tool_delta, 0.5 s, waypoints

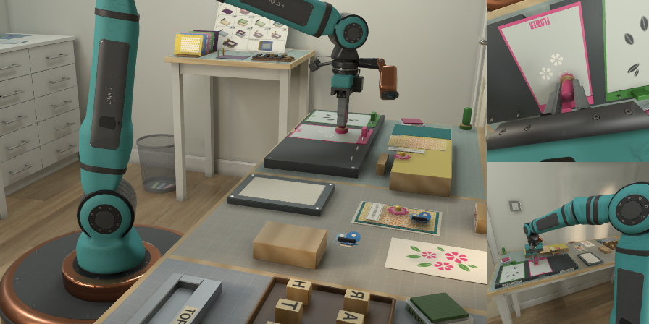R 255 366 1408, 0 100 0, 34 0 94, 21. Base. Camera 422, 0 32 95, 100 0 0

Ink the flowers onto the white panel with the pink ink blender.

R511500502500500500492 B500500499
